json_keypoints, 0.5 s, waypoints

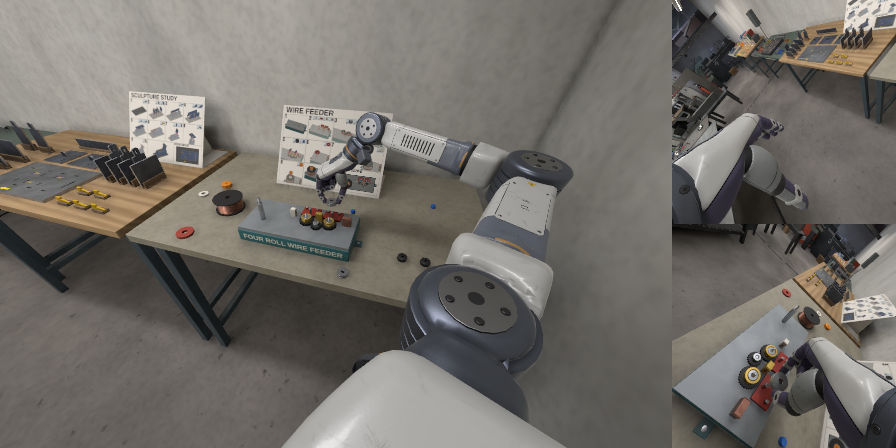R 446 -532 120, -1 0 -100, 88 47 -1, 13, tips 15 27 124, 16 65 125, 6 45 63, -10 43 56, -22 42 51. L 515 366 574, 0 0 -100, -100 0 0, 96, tips 15 12 123, 21 -106 124, 4 -106 125, -13 -107 122, -28 -104 102. Base. Head -55 40. Camera 100 -69 507, 45 -63 -64, -81 -58 0
{"right": {"points": [447.1, -532.2, 239.7, 431.7, -540.0, 119.8, 460.8, -524.4, 119.6], "thumb": [15.0, 26.7, 124.0], "index": [15.7, 64.8, 125.4], "middle": [6.4, 44.7, 62.6], "ring": [-10.2, 42.7, 55.7], "little": [-22.1, 42.0, 50.6]}, "left": {"points": [515.0, 366.3, 694.2, 457.0, 366.4, 574.2, 573.0, 366.4, 574.2], "thumb": [15.0, 12.0, 123.1], "index": [21.1, -105.7, 124.2], "middle": [4.0, -106.2, 125.3], "ring": [-12.5, -106.9, 121.5], "little": [-28.1, -104.4, 102.2]}, "base": [0.0, 0.0, 0.000], "head": [-0.951, 0.691]}

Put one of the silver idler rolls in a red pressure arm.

{"right": {"points": [507.9, -506.7, 223.6, 498.6, -511.0, 103.6, 516.8, -502.6, 103.6], "thumb": [16.7, 48.8, 116.4], "index": [18.3, 43.4, 117.5], "middle": [6.3, 44.9, 63.3], "ring": [-10.7, 42.2, 56.4], "little": [-21.7, 42.0, 50.4]}, "left": {"points": [514.8, 366.5, 694.2, 456.7, 366.4, 574.2, 572.7, 366.5, 574.2]}, "base": [0.0, 0.1, 0.000], "head": [-0.950, 0.690]}
